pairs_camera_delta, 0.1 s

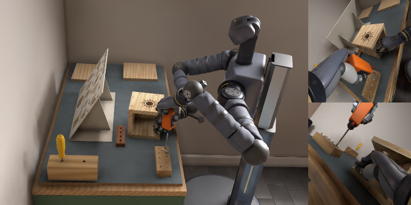R 24 139 1703, -62 78 -6, -44 -42 -79, 0, tips 14 52 121, 22 57 126, 3 55 127, -12 50 122, -28 49 109. L 57 67 1499, -6 82 57, 77 41 -50, 36, tips 14 -19 124, 23 -70 125, 6 -70 125, -10 -43 56, -22 -42 51. Base. Camera 1093, 8 -83 -55

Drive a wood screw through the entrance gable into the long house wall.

R: position x=-3 y=+9 z=+4 rotation rx=+0.3 ry=+0.5 rz=-1.0 thumb thumb_x=+2 thumb_y=-1 thumb_z=+1 index index_x=-1 index_y=-6 index_z=-2 middle middle_x=+1 middle_y=-7 middle_z=-3 ring ring_x=+0 ring_y=-2 ring_z=-1 little little_x=+0 little_y=+0 little_z=+0 | L: position x=-2 y=+3 z=+1 rotation rx=+0.0 ry=+0.1 rz=-0.1 grip=-15 thumb thumb_x=+4 thumb_y=-35 thumb_z=-11 index index_x=-2 index_y=+17 index_z=-5 middle middle_x=-1 middle_y=+17 middle_z=-7 ring ring_x=+0 ring_y=+0 ring_z=+0 little little_x=+1 little_y=+1 little_z=+1 | base forward=+0 left=+0 turn_left=+0.0
